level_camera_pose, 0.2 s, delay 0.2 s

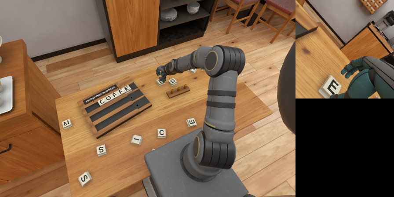R 84 744 637, 0 100 0, -44 0 90, 46, tips 13 10 104, 20 69 105, 6 69 105. Base. Camera 794, 0 84 55, 100 0 0
R521686409500600500456500590046t500500500i500500500m500500500 B500500500

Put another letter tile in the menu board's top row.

R521688409500600500456500590046m500499500
